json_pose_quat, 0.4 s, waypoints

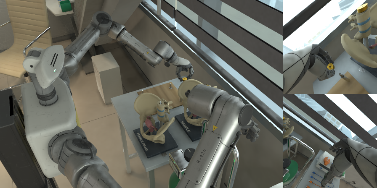R 531 -417 464, 0 0 -100, 100 0 0, 104, tips 9 -10 133, 25 112 135, 7 113 135, -11 113 131. L 763 264 157, 4 -3 -100, -97 25 -5, 19, tips 16 -33 133, 26 -67 135, 7 -69 135, -11 -47 60. Base. Camera 120 -849 1117, 25 73 -64, 93 -37 -7
{"right": {"position": [0.531, -0.417, 0.464], "rotation": [0.002, -0.707, -0.707, 0.000], "gripper": 0.104, "thumb": [0.009, -0.010, 0.133], "index": [0.025, 0.112, 0.135], "middle": [0.007, 0.113, 0.135], "ring": [-0.011, 0.113, 0.131]}, "left": {"position": [0.763, 0.264, 0.157], "rotation": [0.008, -0.610, 0.792, -0.027], "gripper": 0.019, "thumb": [0.016, -0.033, 0.133], "index": [0.026, -0.067, 0.135], "middle": [0.007, -0.069, 0.135], "ring": [-0.011, -0.047, 0.060]}, "base": [0.000, 0.000, 0.000]}

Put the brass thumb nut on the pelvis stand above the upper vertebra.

{"right": {"position": [0.530, -0.417, 0.464], "rotation": [0.001, -0.707, -0.707, 0.000]}, "left": {"position": [0.691, 0.221, 0.231], "rotation": [0.001, -0.740, 0.672, -0.035], "gripper": 0.005, "thumb": [0.016, -0.048, 0.130], "index": [0.025, -0.061, 0.133], "middle": [0.007, -0.060, 0.132], "ring": [-0.011, -0.046, 0.061]}}
